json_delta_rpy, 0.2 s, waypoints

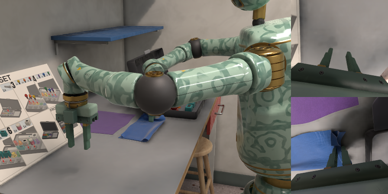R 515 -123 13, 0 8 -100, 0 -100 -8, 13. L 589 352 91, -1 1 -100, -100 0 1, 41. Base. Camera 136 1093 469, 31 -91 -27, -95 -31 -1

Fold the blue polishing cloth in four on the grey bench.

{"right": {"position": {"x": 0.0, "y": 3.8, "z": -2.6}, "rotation": {"roll": 1.0, "pitch": -0.3, "yaw": 0.0}, "grip": 0.06}, "left": {"position": {"x": 0.0, "y": 0.2, "z": -0.2}, "rotation": {"roll": -0.6, "pitch": -0.5, "yaw": 0.2}}, "base": {"forward": 0.0, "left": -0.9, "turn_left": 0.0}}
